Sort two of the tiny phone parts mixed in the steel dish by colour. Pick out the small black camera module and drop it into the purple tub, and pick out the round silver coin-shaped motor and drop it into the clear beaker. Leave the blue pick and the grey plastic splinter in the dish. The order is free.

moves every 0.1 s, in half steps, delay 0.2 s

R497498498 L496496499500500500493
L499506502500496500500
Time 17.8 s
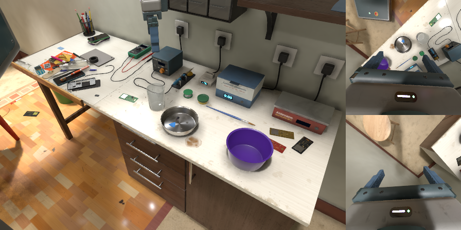C543 R599585265499600500485500599110e516564251 L483581416500600500484500599110e404509458

L503522502500492500500
L510542502500486500500
R498496499 L519566504500478500500
L528588505501472498470
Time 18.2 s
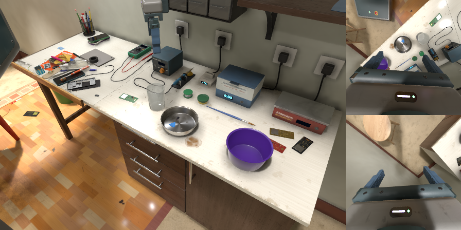C543 R598585265499600500484500599110e516564251 L484585417500600499480501598103e402523456

L537608504503466500500
L542622503502464501476
L545630502502462501500
L547634503502462501485
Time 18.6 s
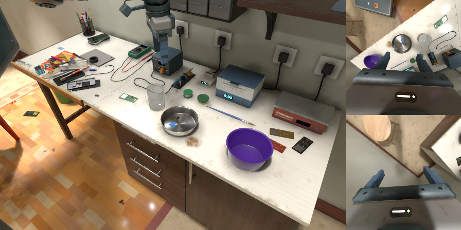C543 R599585265499600500484500599110e516564251 L490601418500600499463501593058e402557440

L545636505502460501500
L545636505503462500485
L544636507501462498500
L544636507501462498492
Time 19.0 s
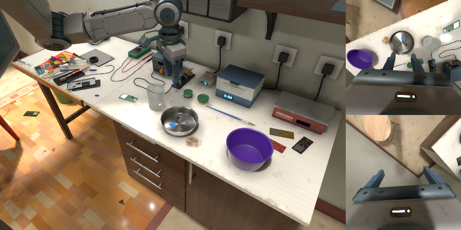C543 R599585265499600500484500599110e516564251 L497620419499600499446500584028e407578421

L544636507501460498500
L541636507503462500500
L537634507503466500500
L531626505503474500500
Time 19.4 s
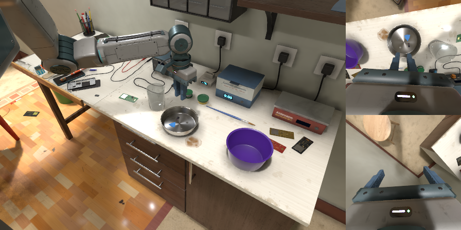C543 R599585265499600500484500599110e516564251 L504642421500600499430500571020e414588408

L522606503
L513580502
L504548501501496498500
hold
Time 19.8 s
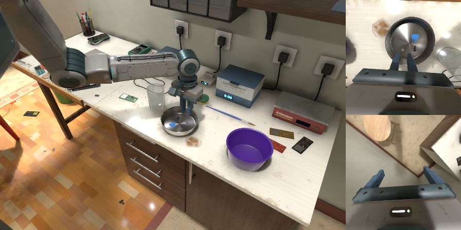C543 R599585265499600500484500599110e516564251 L508660421499600500422500563020e421592400

hold
hold
hold
hold
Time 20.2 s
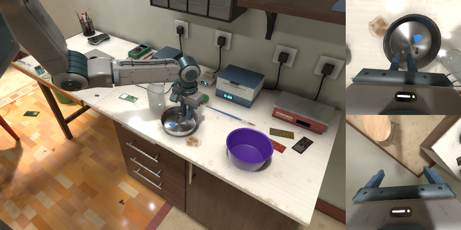C543 R599585265499600500484500599110e516564251 L508663422500600500422500562020e422593399

hold
L498494499
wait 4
L498510499
L498522499
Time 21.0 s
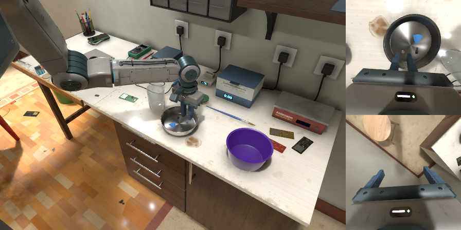C543 R599585265499600500484500599110e516564251 L508663422500600500422500562020e422593399

L500532497
L500534497
L500530497
L498524499
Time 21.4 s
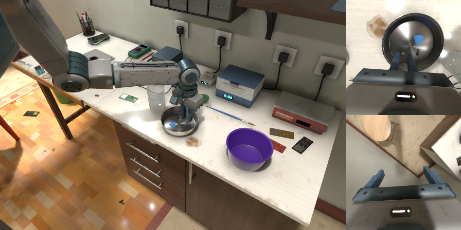C543 R599585265499600500484500599110e516564251 L508668422500600500422500562020e423593397

L498514499
hold
hold
hold
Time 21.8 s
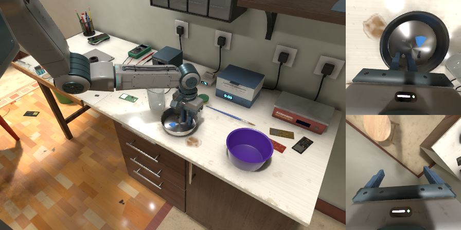C543 R598585264499600500484500599110e516564251 L509670422500600500422500562019e424594397

hold
L497504498500500500497
hold
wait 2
L498504499500500500497
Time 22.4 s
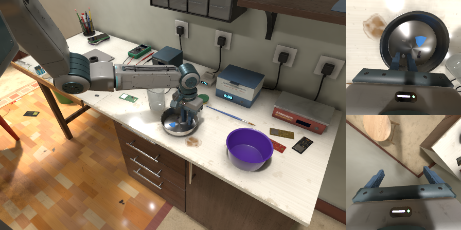C543 R599585264499600500484500599110e516564251 L509670422500600500422500562018e424594397

hold
L498504499500500500497
hold
L498504499500500500497
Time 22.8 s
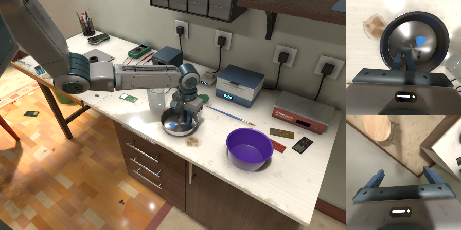C543 R598585264499600500484500599110e516564251 L509670422500600500422500562011e424594397

hold
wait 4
L498488499
L496470502
L488446511
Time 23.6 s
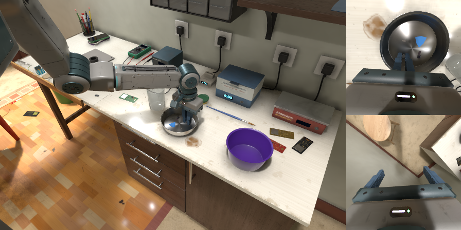C543 R598585264499600500484500599110e516564251 L509670422500600500422500562009e424594397

L475426522
L455412539
L438408554
L423410568
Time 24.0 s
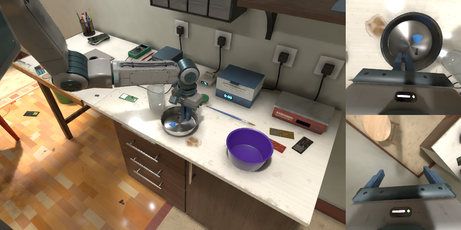C543 R599585265499600500484500599110e516564251 L507662424500600500422500562009e418591402

L415416575
L411426581
L407438584
L408458582
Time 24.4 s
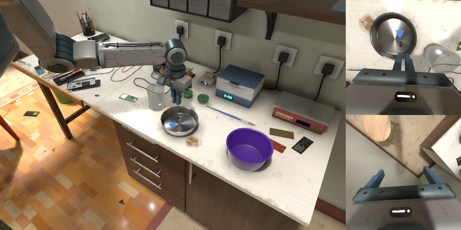C543 R599585265499600500484500599110e516564251 L495649434500600500422500562009e405580419

L414478577
L429498562
L448510546
L469510527
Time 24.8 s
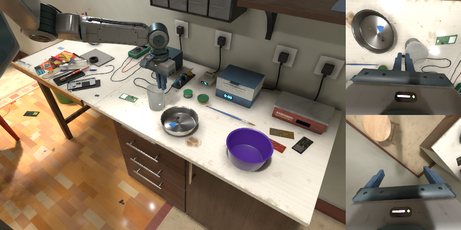C543 R598585265499600500485500599110e516564251 L480643448500600500422500562009e393563433

L484506513
hold
hold
hold
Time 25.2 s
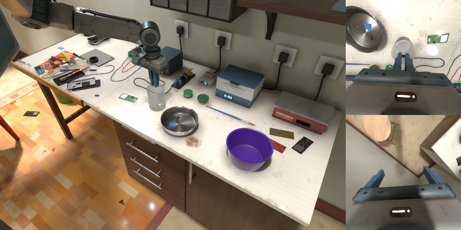C543 R599585265499600500484500599110e516564251 L476645452500600500422500562009e391560435

hold
L498514496
L499536494
L502570494
L501592496500502500500
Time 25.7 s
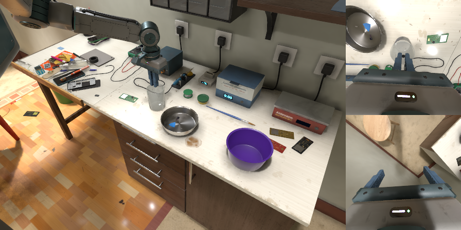C543 R599585265499600500484500599110e516564251 L476646452500600500422500562009e392562434

L501594496
L499580494502502501511
L498552496
hold
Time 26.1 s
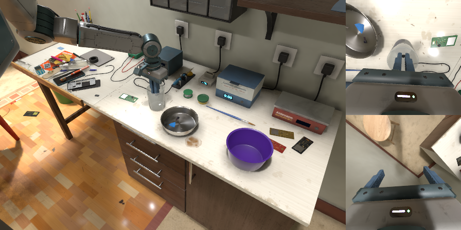C543 R599585265499600500484500599110e516564251 L476659451500600499422500563009e396573425

hold
hold
hold
hold
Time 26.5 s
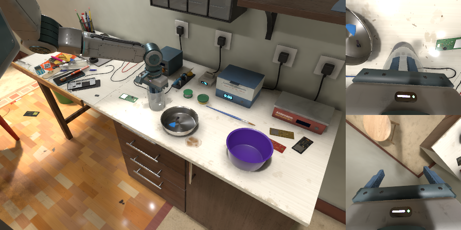C543 R599585265499600500484500599110e516564251 L476665451499600500422499563020e397575423

hold
hold
L500476497
L498454499500498500500
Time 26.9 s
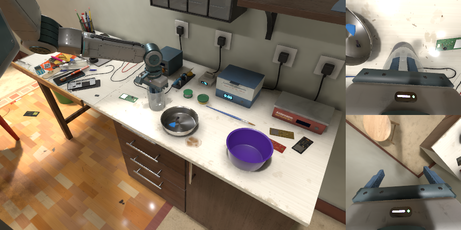C543 R599585265499600500484500599110e516564251 L476665451499600500422499563020e397575423

L500420500
L498400499500498500500
L502398494498498499500
L506410487
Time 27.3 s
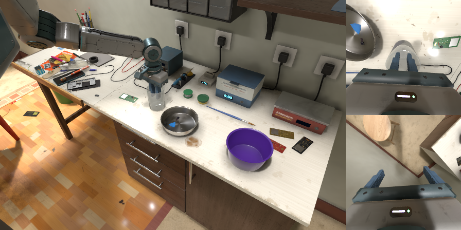C543 R599585265499600500484500599110e516564251 L476653451500600501422499562020e394569428

L526432470498498499500
L547454450500498500500
L572480426
L585506411500496500500
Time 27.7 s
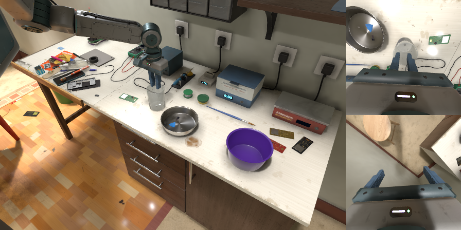C543 R598585265499600500484500599110e516564251 L481643447500600500421500561020e393564433

L587534407
L581558413
L565580428500498500500
L549592444
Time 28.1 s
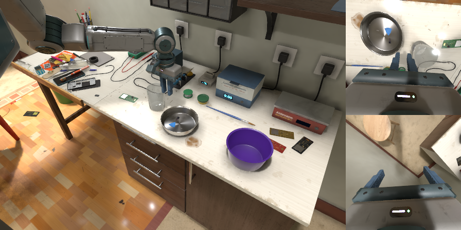C543 R599585265499600500484500599110e516564251 L494649433500600500420500560020e404580419

L530588465
L517574480501498498500
L507546490
hold
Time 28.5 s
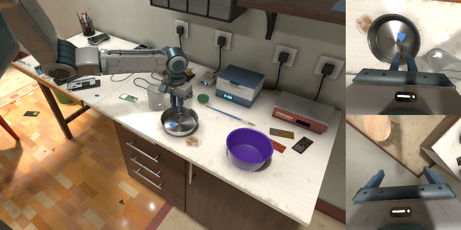C543 R599585265499600500484500599110e516564251 L499663428500600500419500559020e413589406

L500506497
hold
hold
hold
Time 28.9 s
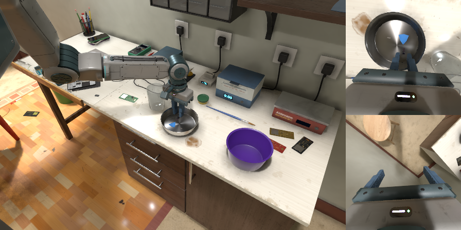C543 R599585265499600500485500599110e516564251 L500665428500600500419500559020e414590404

L497512498500502500500
L497526498
L497532498
L498528499500502500500
L498518499
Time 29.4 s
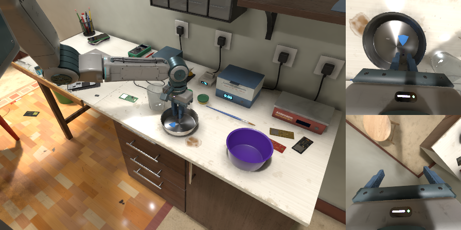C543 R599585265499600500484500599110e516564251 L499669428500600500420500560020e415591403

hold
hold
L498504499500502500497
hold
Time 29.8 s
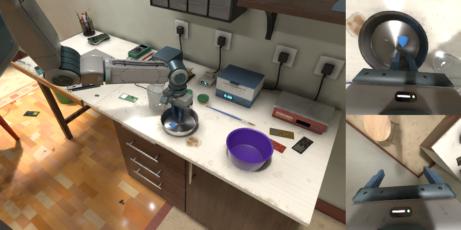C543 R598585264499600500484500599110e516564251 L499670428500600500420500560020e415591402

hold
hold
hold
L498504499500500500497
hold
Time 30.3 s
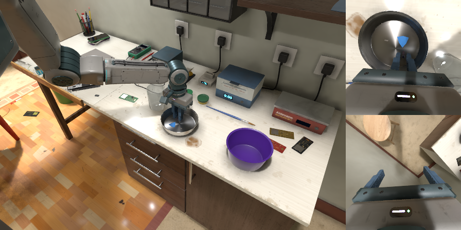C543 R598585264499600500484500599110e516564251 L499670428500600500421500561017e415591402

L498504499500500500497
hold
L498504499500500500497
hold
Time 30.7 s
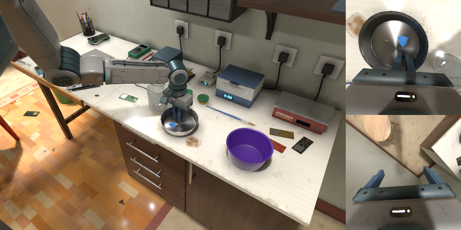C543 R599585264499600500484500599110e516564251 L499670428500600500421500561011e415591402

hold
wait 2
L498488499
L501474498
L511458491
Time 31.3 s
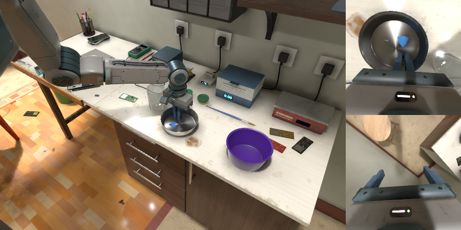C543 R599585264499600500484500599110e516564251 L499670428500600500421500561008e415591402

L526448477
L548442456
L571438438
L587436425
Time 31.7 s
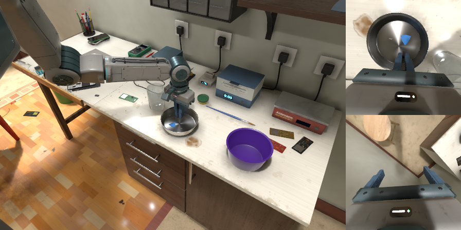C543 R599585265499600500484500599110e516564251 L503663425500600500421500561008e416591402

L598438417
L601440412
L604444412
L605450410
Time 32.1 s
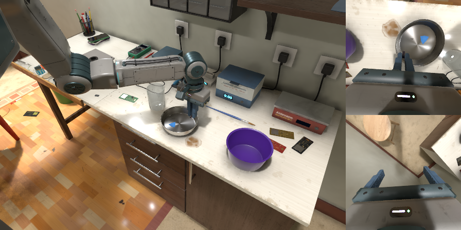C543 R599585265499600500484500599110e516564251 L517654413500600500421500561008e429595393

L606456408
L607466407
L608478405
L607494407
